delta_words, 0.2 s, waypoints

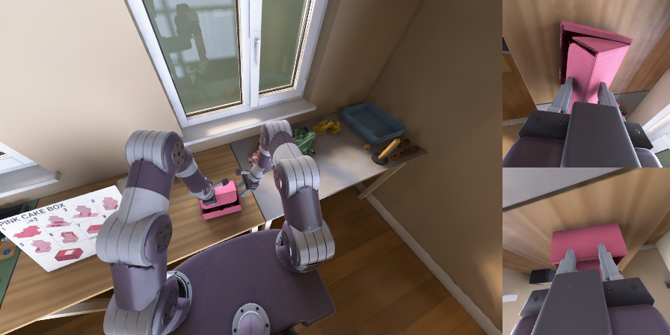R -56 813 436, -52 84 -15, 31 2 -95, 45. L -184 743 363, 2 96 29, -29 -27 92, 49. Base. Camera 1677, 0 81 59, 100 0 0

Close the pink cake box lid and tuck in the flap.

R left 1 down 2 tipaway 0 L right 1 down 14 near 5 tipaway 6 cw 1 close 1 B500500500
